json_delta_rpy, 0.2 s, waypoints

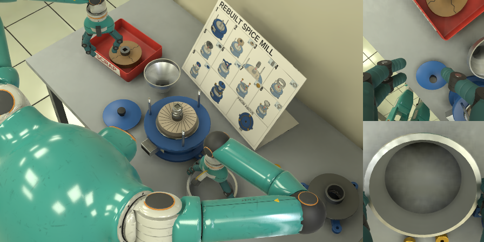R 323 -196 46, 0 0 -100, 13 99 0, 126, tips 0 -83 141, 12 81 143, -12 81 142. L 440 318 203, 0 1 -100, 66 -76 0, 49, tips 0 34 145, 12 -32 147, -12 -32 146. Base. Camera -293 -529 1382, 46 34 -82, 60 -80 1

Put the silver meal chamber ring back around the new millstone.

{"right": {"position": {"x": 0.0, "y": -0.2, "z": 0.9}, "thumb": {"thumb_x": 0.0, "thumb_y": 24.5, "thumb_z": 8.9}, "index": {"index_x": 0.0, "index_y": -17.5, "index_z": 6.9}, "middle": {"middle_x": 0.0, "middle_y": -16.5, "middle_z": 6.8}}, "left": {"position": {"x": 0.1, "y": 0.1, "z": 0.1}, "thumb": {"thumb_x": 0.0, "thumb_y": 0.2, "thumb_z": -0.1}, "index": {"index_x": 0.0, "index_y": 0.0, "index_z": -0.6}, "middle": {"middle_x": 0.0, "middle_y": -0.4, "middle_z": 0.1}}, "base": {"forward": -0.1, "left": 0.0, "turn_left": 0.0}}
